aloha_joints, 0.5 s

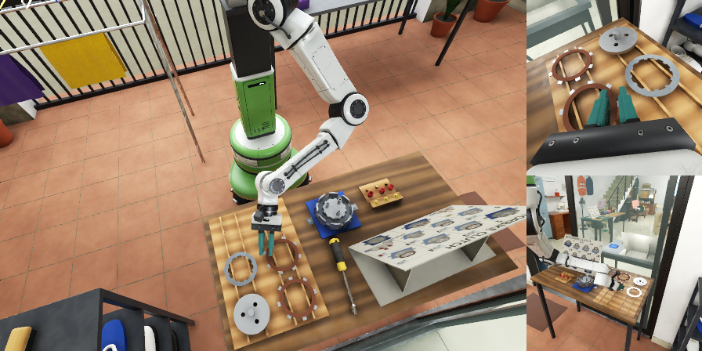R joints -47 47 115 103 7 -51 111, 793 -195 37, 74 -30 -60, -38 -93 0, 20. Torso joints 588. Base. Camera 1072 -222 884, -55 10 -83, 28 96 -7
[-0.825, 0.828, 2.011, 1.790, 0.117, -0.888, 1.935, 0.21, 0.588, 0.000, 0.000, 0.000]

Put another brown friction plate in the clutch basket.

[-0.813, 0.804, 2.016, 1.758, 0.145, -0.876, 1.922, 0.26, 0.588, 0.000, 0.000, 0.000]
